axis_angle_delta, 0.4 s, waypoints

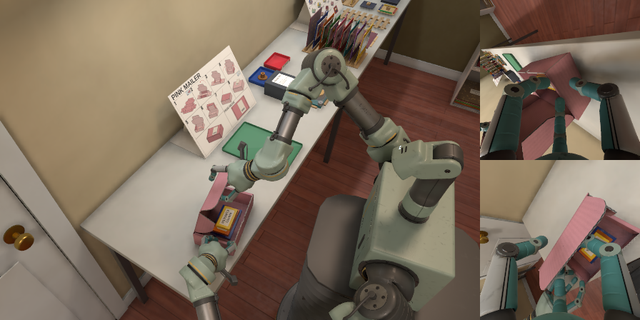R 533 -34 227, 67 -3 -74, -74 -4 -67, 47, tips 0 -31 147, 28 16 147, -28 16 146. L 484 88 71, 6 -72 -69, -6 69 -72, 36, tips 0 26 147, 22 -14 147, -22 -13 147. Base. Camera 228 570 1105, 24 -62 -75, -93 -36 0

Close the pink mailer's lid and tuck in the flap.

right position: 0.1 0.0 -0.1; rotation: -0.44 0.86 0.27 0.1; gripper: 3.3; thumb: 0.0 0.8 0.0; index: -0.7 -0.5 -0.1; middle: 0.6 -0.3 0.0
left position: -0.1 0.0 -1.2; rotation: 0.87 -0.01 -0.49 1.5; gripper: 4.0; thumb: 0.0 0.0 0.0; index: -0.1 2.9 -0.9; middle: -0.4 -0.4 0.1
